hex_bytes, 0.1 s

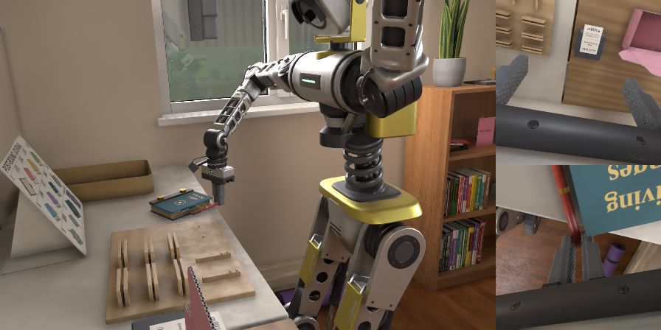R -115 490 1308, 0 100 0, -70 0 71, 10. L -65 -23 648, 0 100 0, 26 0 -97, 110. Base. Camera 504, -1 27 96, 100 4 0

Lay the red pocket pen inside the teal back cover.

800800800800800800EB4800800800800800800000800800800
